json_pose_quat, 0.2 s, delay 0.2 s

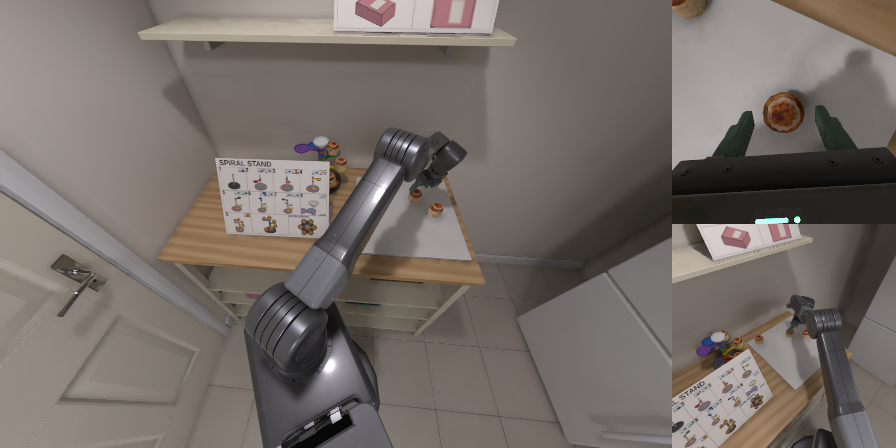R 441 -676 926, 38 0 -93, 0 -100 0, 69. Base. Head -24 50. Camera -99 -36 1578, 59 -26 -77, -41 -91 0
{"arm": {"position": [0.441, -0.676, 0.926], "rotation": [0.002, -0.981, -0.001, -0.192], "gripper": 0.069}, "base": [0.000, 0.000, 0.000], "head": [-0.421, 0.873]}

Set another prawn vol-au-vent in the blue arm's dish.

{"arm": {"position": [0.443, -0.676, 0.914], "rotation": [0.002, -0.982, -0.001, -0.191]}, "head": [-0.422, 0.871]}
